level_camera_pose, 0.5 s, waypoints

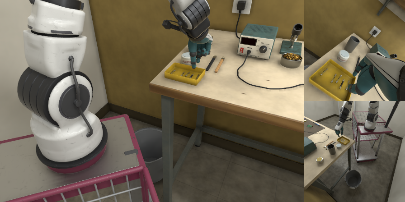R 141 391 751, 0 100 1, 47 -1 88, 15, tips 15 26 124, 15 68 126, 6 44 74, -10 40 66. Camera 1320, -2 60 80, 100 4 0
R535598438500600501547499588015t500500500i500500500m500500500r500500500

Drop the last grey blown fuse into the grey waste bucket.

R532609439501600501547499588015t500499500i499500500m500500499r500501500
